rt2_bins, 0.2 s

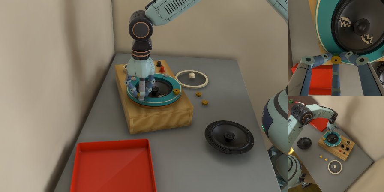R 552 161 137, 0 0 -100, -99 10 0, 21, tips 0 -19 146, 16 10 147, -15 8 147. Base. Camera 318 918 688, 23 -78 -58, -96 -28 1

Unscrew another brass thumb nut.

0 127 128 128 127 129 38 204 128 124 128 131 129 128 125 129 128 128 128 128
